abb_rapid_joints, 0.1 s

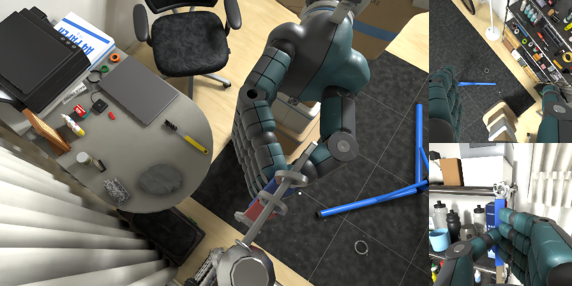R joints 103 3 40 1 -48 110, 846 92 1056, 96 26 -1, 26 -96 -1, 0, tips 0 -12 179, 43 7 183, 14 7 183, -14 7 183, -43 7 183. L joints 28 127 88 -72 102 -36, 368 603 887, 29 30 -91, 80 -60 6, 156, tips 0 97 180, 43 -93 183, 14 -93 183, -14 -93 183, -43 -93 183. Torso joints 735. Camera 948 82 1350, -28 -19 -94, -60 80 2
T_ROB_R: MoveAbsJ [103.3,3.1,39.9,0.9,-48.4,109.7], vmax, fine, tool0;
T_ROB_R: g_MoveTo 0.0;
T_ROB_R: Set_thumb [0.0,-11.8,178.9];
T_ROB_R: Set_index [42.7,7.4,183.4];
T_ROB_R: Set_middle [14.2,7.4,183.4];
T_ROB_R: Set_ring [-14.2,7.4,183.4];
T_ROB_R: Set_little [-42.7,7.4,183.4];
T_ROB_L: MoveAbsJ [28.3,126.5,87.6,-72.2,102.0,-36.4], vmax, fine, tool0;
T_ROB_L: g_MoveTo 156.4;
T_ROB_L: Set_thumb [0.0,96.6,180.2];
T_ROB_L: Set_index [42.7,-93.4,183.4];
T_ROB_L: Set_middle [14.2,-93.4,183.4];
T_ROB_L: Set_ring [-14.2,-93.4,183.4];
T_ROB_L: Set_little [-42.7,-93.4,183.4];
Set_torso [734.7];

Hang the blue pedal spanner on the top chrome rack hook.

T_ROB_R: MoveAbsJ [104.6,3.3,36.7,1.3,-46.4,109.7], vmax, fine, tool0;
T_ROB_R: Set_thumb [0.0,22.1,156.4];
T_ROB_R: Set_index [42.7,-9.5,175.3];
T_ROB_R: Set_middle [14.2,-9.5,175.3];
T_ROB_R: Set_ring [-14.2,-9.5,175.3];
T_ROB_R: Set_little [-42.7,-9.5,175.3];
